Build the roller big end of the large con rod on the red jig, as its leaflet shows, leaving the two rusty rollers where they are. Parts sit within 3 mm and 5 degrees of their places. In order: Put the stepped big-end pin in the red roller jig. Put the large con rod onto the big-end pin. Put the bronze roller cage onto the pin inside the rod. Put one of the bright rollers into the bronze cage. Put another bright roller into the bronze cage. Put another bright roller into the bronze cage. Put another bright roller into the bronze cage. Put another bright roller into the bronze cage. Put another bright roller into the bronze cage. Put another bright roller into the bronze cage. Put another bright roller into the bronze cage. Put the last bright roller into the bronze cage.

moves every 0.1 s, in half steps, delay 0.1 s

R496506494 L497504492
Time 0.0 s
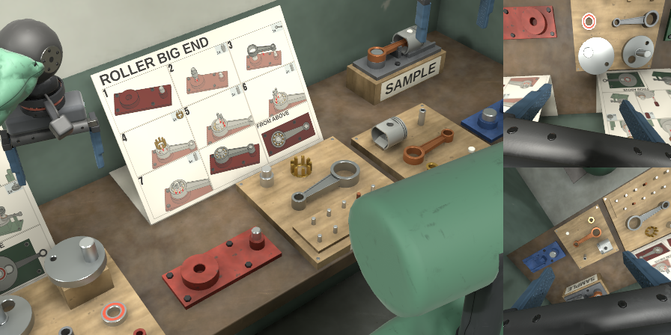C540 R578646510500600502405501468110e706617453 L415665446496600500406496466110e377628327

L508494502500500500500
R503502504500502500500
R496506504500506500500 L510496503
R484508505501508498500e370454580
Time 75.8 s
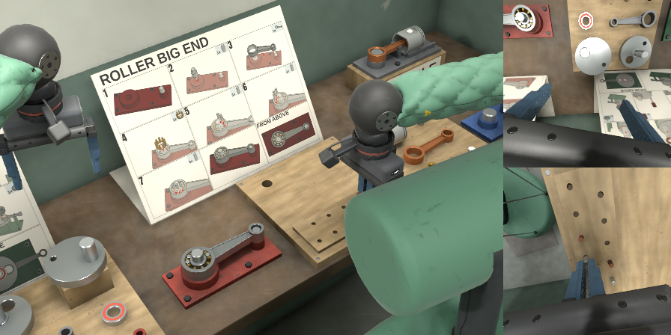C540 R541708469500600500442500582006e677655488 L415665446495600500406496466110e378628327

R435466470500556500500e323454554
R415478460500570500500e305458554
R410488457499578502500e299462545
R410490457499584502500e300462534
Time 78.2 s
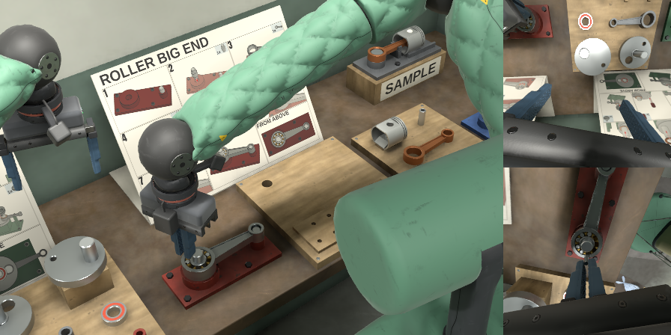C540 R463699434499600500588501452006e587607480 L415665445495600500406495466110e378627327

R513524488
R513518488
R513512488
hold
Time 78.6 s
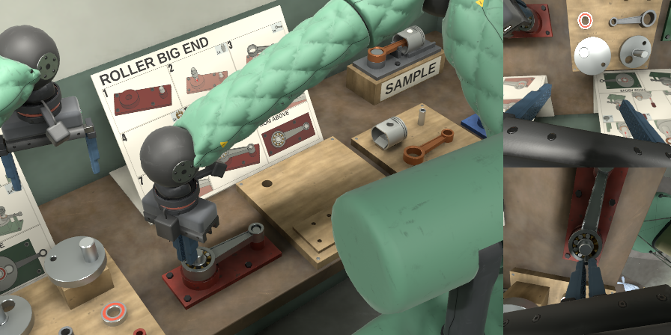C540 R463702434500600500587500452006e587608480 L414666446495600500406496466110e378627327

hold
hold
hold
R512510486
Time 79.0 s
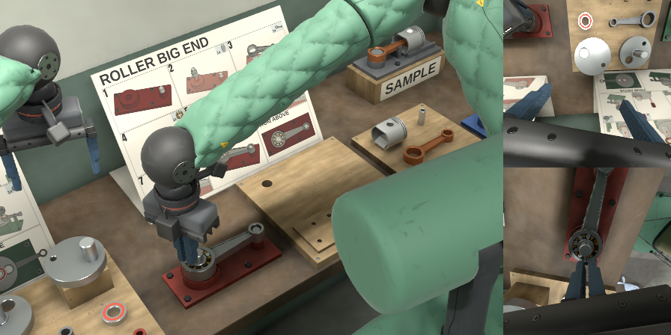C540 R463702434499600500587500451006e587608480 L415665445495600500406495466110e378627327

R512512486
R512514486
R511512487
R511514487
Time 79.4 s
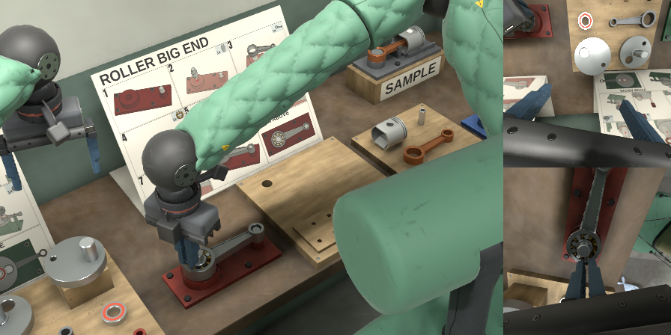C540 R464703433500600500588500452006e586609480 L415666446495600500406495466110e378627327

R511514487
hold
hold
hold
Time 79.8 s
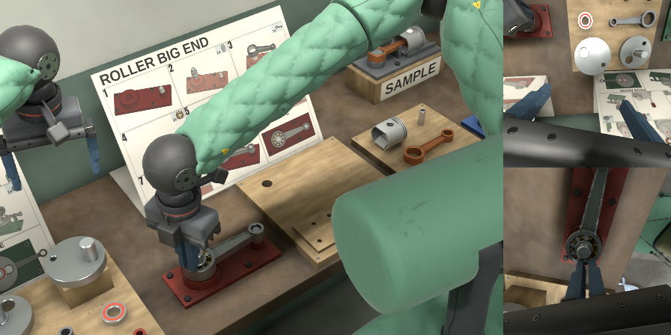C540 R464705433500600500587500452006e586609481 L415666446495600500406495466110e378627327

R511514487
R511522487501498498511
R511518487
hold
hold
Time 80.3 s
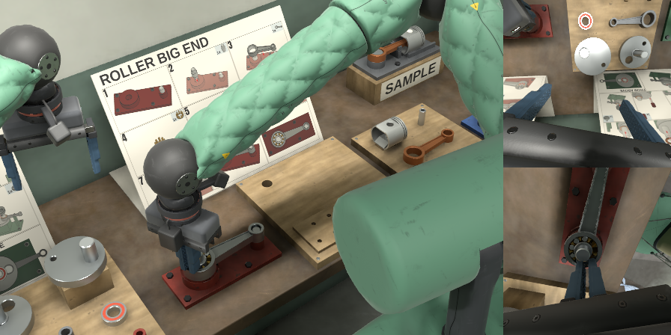C540 R464707433500600500587500451017e585610481 L415666446495600500406495466110e378627327

R510504489
R510490489
R514474489501496498500
R531466496501490498500
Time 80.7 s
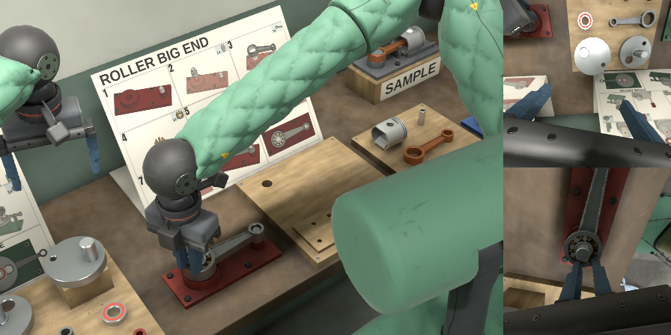C540 R463705433500600500587500451017e586608480 L414666446495600500406495466110e378627327

R551468505500484500500
R577484521500482500500
R600502532499482497500
R609510537499482497500
